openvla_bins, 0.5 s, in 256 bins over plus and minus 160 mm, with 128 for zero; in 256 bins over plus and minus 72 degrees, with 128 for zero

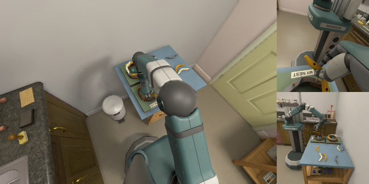R 79 18 669, 37 47 80, -15 88 -45, 3, tips 15 33 125, 16 59 126, 7 44 70. Base. Head 62 63. Camera 740, 0 -45 -89

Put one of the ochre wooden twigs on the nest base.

130 131 134 128 128 128 1 128 128 128 128 128 128 128 128 128 128 128 128 128 128
